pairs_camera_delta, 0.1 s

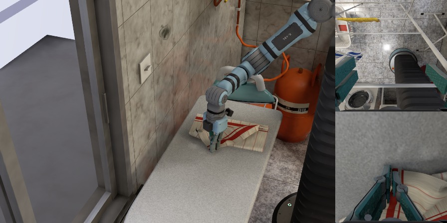R 176 132 1695, 2 81 59, -63 -45 64, 2. L 741 69 1094, 2 81 59, -93 -21 32, 120. Camera 2008, -2 -81 -59

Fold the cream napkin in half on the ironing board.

R: position x=-1 y=-4 z=+1 rotation rx=-1.2 ry=+2.5 rz=+0.9 grip=-1 | L: position x=-2 y=+0 z=+0 rotation rx=+0.0 ry=+0.1 rz=-0.1
